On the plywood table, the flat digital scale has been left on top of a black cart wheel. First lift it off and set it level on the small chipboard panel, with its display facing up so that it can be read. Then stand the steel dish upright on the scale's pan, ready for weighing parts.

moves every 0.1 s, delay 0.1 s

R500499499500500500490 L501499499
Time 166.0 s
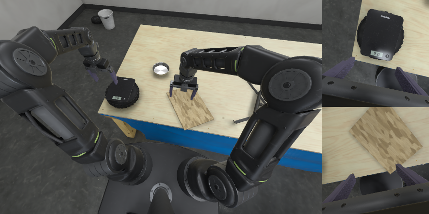C560 R532654356500600500598500482110e565545290 L422645378500600500598500482110e429546299

R494501502501500503500
R484505507502500509476
R475508511503501514500
R469509513504501517476
R466509515505501518500 L500499499
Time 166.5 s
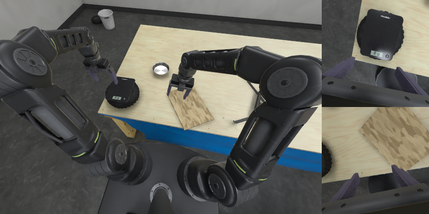C560 R521658361482598504596519481079e568548293 L422645378500600500598500482110e429546299

R466509515505501518480
R465509515504501519500
R465508515504501519481
R466508515505501519500
R466508515505501519481
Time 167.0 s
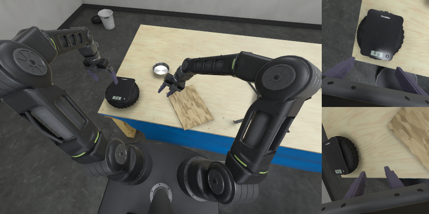C560 R504662369453588511586548482046e572555300 L422645378500600500598500482110e429546299

R466507515505501519500
R467506515505501519480
R467506515505501519500
R467506515505501519500
R467506515505501519500
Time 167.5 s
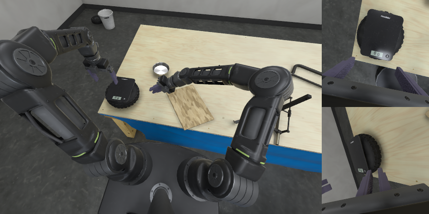C560 R483667378425563519562578487016e585580314 L422645378500600500598500482110e429546299

R468506515504501519500
R468506515504501519500
R468505515505502519500
R469508514505502519500
R471512513505501519500
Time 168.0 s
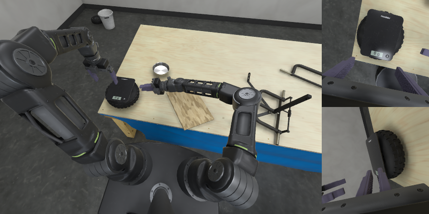C560 R466672387409532524532595493016e587617320 L422645378500600500598500482110e429546299

R475519511505501518500
R480525508504502516500
R485526504503502514500
R489523502502501510500
R493516500502501506500
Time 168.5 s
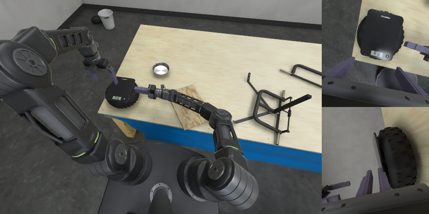C560 R455684392404505527505600499016e573649314 L422645378500600500598500482110e429546299

R497506499501501503500
hold
hold
R501499499
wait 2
R501498498
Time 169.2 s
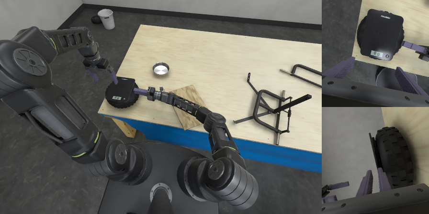C560 R454686392404503528503600499016e571652313 L422645378500600500598500482110e429546299

hold
hold
hold
R496500501
R492502503e487497505
R490502503e485496506
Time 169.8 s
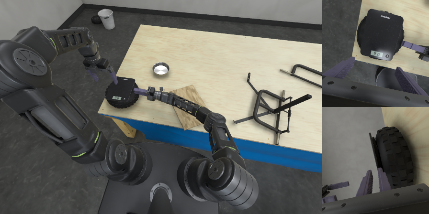C560 R453686392404503527503600499016e569652314 L422645378500600500598500482110e429546299

R491501503e487497505
R491501502e488497504
R490500502
R490499502
R491499501
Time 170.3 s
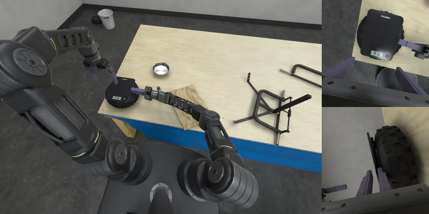C560 R448687394404503527503600499016e562650316 L422645378500600500598500482110e429546299

R495499500
hold
R499499499500500500484
hold
hold
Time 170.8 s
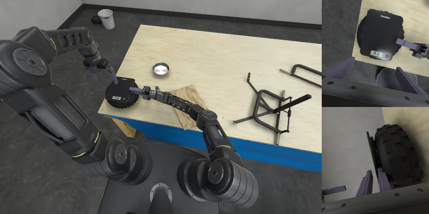C560 R446687395404503527503600499016e561650316 L422645378500600500598500482110e429546299

hold
hold
hold
hold
hold
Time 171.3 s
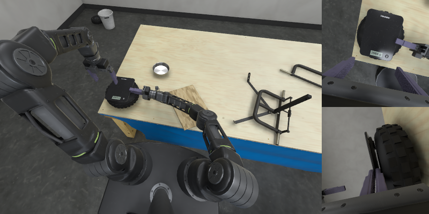C560 R446687394404503527503600499006e561650316 L422645378500600500598500482110e429546299

R499491500499500496500
R498485500499500491500
R498480499498500489500
R498478499498500490500
R498476499499499492500
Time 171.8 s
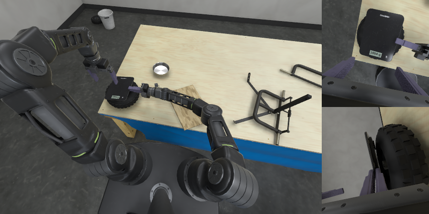C560 R445682395406518528518598496006e567635322 L422645378500600500598500482110e429546299

R497474499500499494500
R497476499499500495500
R498480499499500496500
R499488500
hold
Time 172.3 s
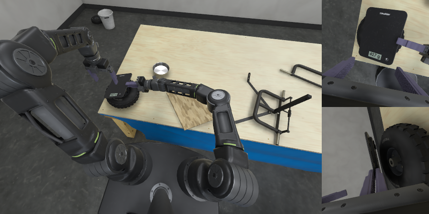C560 R443671395409532527532595494006e566618326 L422645378500600500598500482110e429546299

R501497499
R501497499501500502500
hold
hold
R513498496500503502500
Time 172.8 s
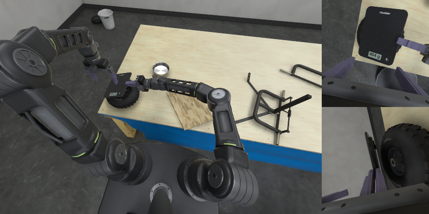C560 R443671395409531527531595494006e566618326 L422645378500600500598500482110e429546299

R527499492500507502500
R540499489501511502500
R546499486501512502500
R549499485500513502500
R549499485500513502500
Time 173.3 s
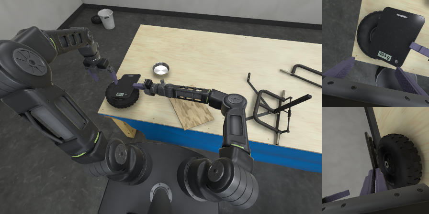C560 R462672390416531544529595488006e591625316 L422645378500600500598500482110e429546299

R550499485500513502500
R550500486501513502500e538524462
R549502486501513502500e534525459
R549502486500512502500e529524457
R549503485500512502500e526522454
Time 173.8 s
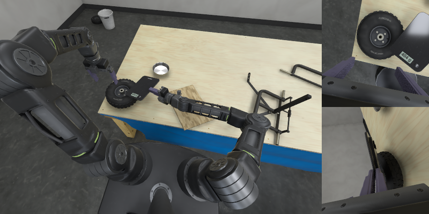C560 R490673382431531565525595480006e611636295 L422645378500600500598500482110e429546299

R549505485501512501500e522521452
R548506485501511501500e518520450
R547507486501510502500e515516450
R547508486501510502500e512513448
R547509485501510501500e507512448
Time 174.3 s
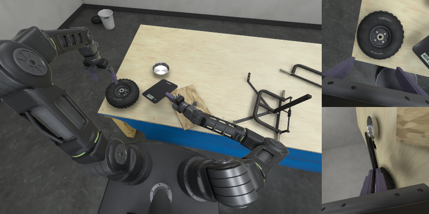C560 R517676374447531579519595475006e622643268 L422645378500600500598500482110e429546299

R546510485501510500500e504510448
R546511485501510501500e501508449
R546511485501509501500e498505449
R546511485501509501500e494505450
R547511485501510501500e490505451
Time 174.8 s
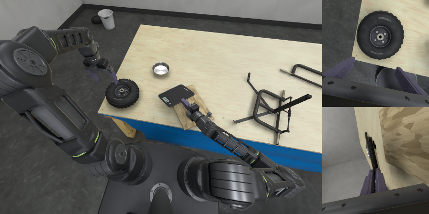C560 R544682366463531587514595472006e622646240 L422645378500600500598500482110e429546300

R545511486501510500500e487505455
R534513489501507500500e486507465
R521516492501504501500e485512477
R510516496e486514487
R502513499501501500500e489513493
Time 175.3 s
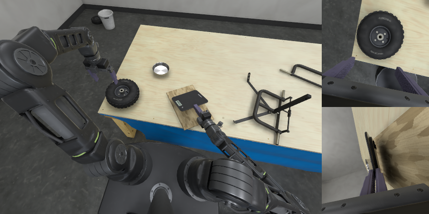C560 R562691360475531592510595470006e616649225 L422645378500600500598500482110e429546300

R499506500e493510497
hold
R500499499
hold
hold
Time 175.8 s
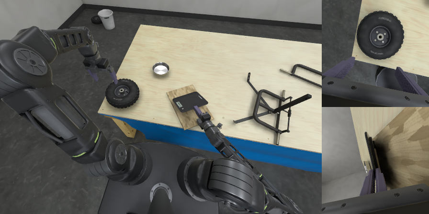C560 R562693360475531592510595470006e615651224 L422645378500600500598500482110e429546300

R500498499501500500500
R500499499501500499514
R500499499501500500510
hold
hold
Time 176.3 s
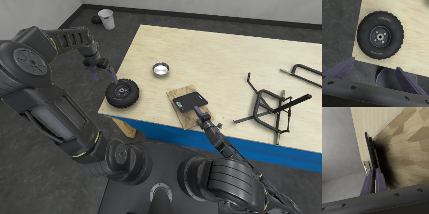C560 R562694360475531592511595471014e615651224 L422645378500600500598500482110e429546300

hold
hold
hold
hold
R500503498499500499500
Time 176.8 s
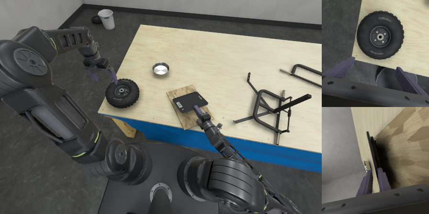C560 R562694360475531592510595471016e615651224 L422645378500600500598500482110e429546300

R501510496497500499500
R501515495496500499500
R501516495495500498500
R501514495496500498500
R501511496497500499500
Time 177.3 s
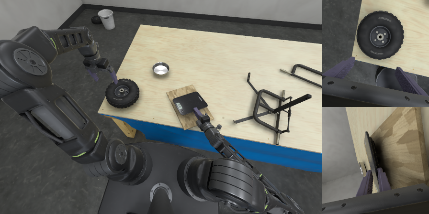C560 R563700358476538590513593465016e617649226 L422645378500600500598500482110e429546300

R501508495498500499500
R502504494
R503501492
R503499490
R503498491
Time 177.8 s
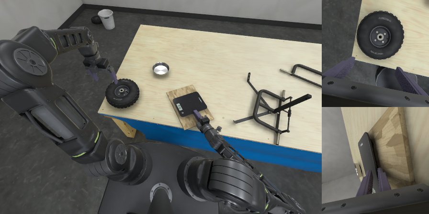C560 R564704355477540589514592462016e616648223 L422645378500600500598500482110e429546300

R501499495
hold
hold
hold
hold
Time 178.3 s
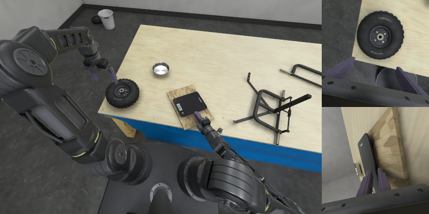C560 R564704353477540589514592462016e616648222 L422645378500600500598500482110e429546300

hold
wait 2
R501490495 L507504506502497499494
R503480490 L515509515505495499483
R509474487 L523515524507492498500
R514471486 L528518530508490498472
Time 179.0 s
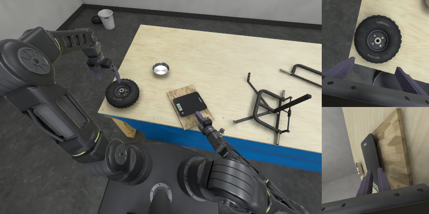C560 R566696350477540589514592462016e618641219 L428649385502600506599499489110e430547303

R522472488 L531520533509489498500
R529474490500500500520 L531520533510488497468
R532475491 L531520533510488497500
R532475491501500500540 L531519534511489497475
R532475491501500500540 L531519534511489497500
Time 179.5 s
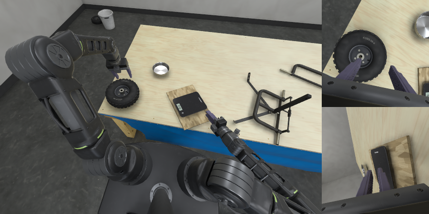C560 R580683344477541588514591462016e620623212 L444659401503598521599495509071e434551312

R531475491500500500540 L531519534510489497469
R526479493501500500540 L531520534510488497500
R519484495501500500540 L530520534511488497500
R510491496501500500540 L530519533511489497500
R503497498501500500540 L530519534510489498500
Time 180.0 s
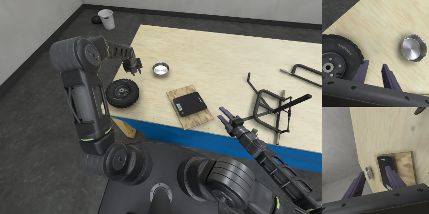C560 R593673340476540588514591462064e616607205 L463672422502591541594485530036e449560326

R500499500500500500540 L530519534510488498500
R499499500500500500537 L530519533511488497500
L529518533511489497500
L529518533510489498500
L527520533510488498500
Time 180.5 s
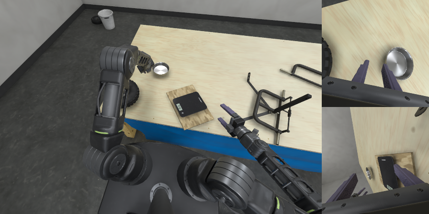C560 R593672340477540588514591462109e616607205 L480683440495583555584474547036e472576335

L523522530509489498500
L515521522507493498500
L506517513505496499500
R499499499 L500509506
L500502501502500500500
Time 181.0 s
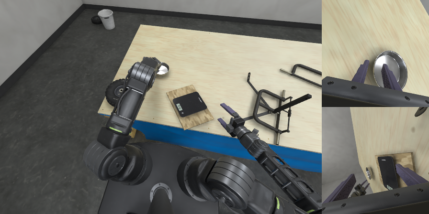C560 R593673340477540588514591462110e616607204 L487693450490578562577467554036e484593338

hold
hold
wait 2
L498499500
R498499500 L497498500
hold
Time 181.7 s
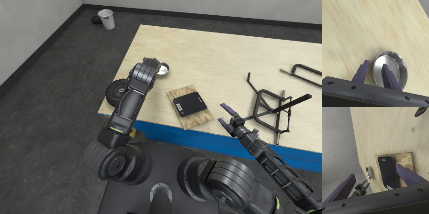C560 R593673340476540588514591462110e616607205 L486693451490577563578466553036e484593338

hold
hold
L501508503
L503518506
L503523508
R499499499 L502521509
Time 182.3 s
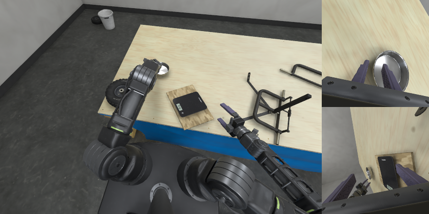C560 R593673340476540588514591462110e616607205 L487698453490577563578466553036e484601340

L501518508
L501515507
L500508504
hold
L500499500
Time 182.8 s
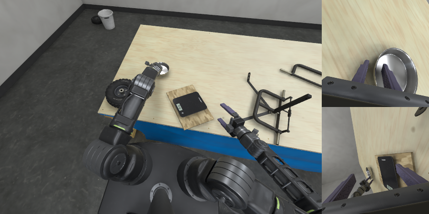C560 R593673340477540588514591462110e616607204 L488706456490577563577466553036e482611341

L500499499500500500464
hold
hold
hold
hold
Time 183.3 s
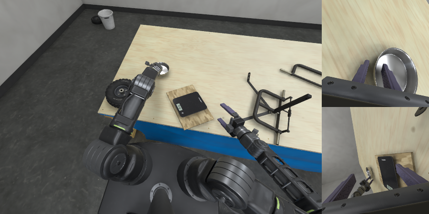C560 R593673340476540588514591462110e616607205 L488706456490577563578466553026e482611341

hold
hold
hold
L499500499
hold
hold
